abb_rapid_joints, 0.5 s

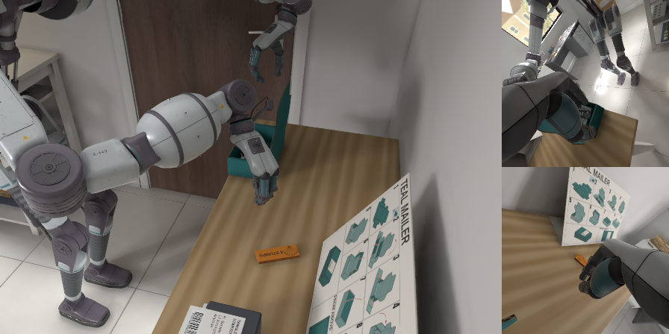R joints 79 30 -69 96 27 -106 101, 771 -138 899, 0 0 -100, 65 -76 0, 2, tips 22 46 153, 30 69 155, 6 68 155. L joints 119 57 -110 85 134 -81 -116, 677 335 1014, 13 -11 -98, 67 75 1, 56, tips 21 -20 153, 30 -96 155, 6 -97 155. Torso joints 497. Base. Camera 938 -922 1593, -19 77 -60, 97 25 2
T_ROB_R: MoveAbsJ [79.1,30.5,-68.9,96.1,27.0,-105.9,101.1], vmax, fine, tool0;
T_ROB_R: g_MoveTo 1.8;
T_ROB_R: Set_thumb [21.8,46.2,153.2];
T_ROB_R: Set_index [29.8,68.8,155.0];
T_ROB_R: Set_middle [5.8,67.9,154.5];
T_ROB_L: MoveAbsJ [118.7,57.1,-110.0,85.5,133.8,-80.9,-115.8], vmax, fine, tool0;
T_ROB_L: g_MoveTo 56.4;
T_ROB_L: Set_thumb [21.4,-19.7,153.2];
T_ROB_L: Set_index [29.7,-96.3,154.5];
T_ROB_L: Set_middle [6.1,-96.6,154.6];
Set_torso [496.6];
Set_base [0.0,0.0,0.0];

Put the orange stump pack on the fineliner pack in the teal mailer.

T_ROB_R: MoveAbsJ [78.9,30.5,-68.5,94.1,26.7,-105.2,101.2], vmax, fine, tool0;
T_ROB_R: g_MoveTo 32.7;
T_ROB_R: Set_thumb [21.6,29.8,153.2];
T_ROB_R: Set_index [29.9,85.8,154.8];
T_ROB_R: Set_middle [5.8,86.1,154.4];
T_ROB_L: g_MoveTo 56.6;
T_ROB_L: Set_thumb [21.5,-19.2,153.7];
T_ROB_L: Set_index [29.8,-96.4,155.0];
T_ROB_L: Set_middle [6.1,-96.3,155.1];
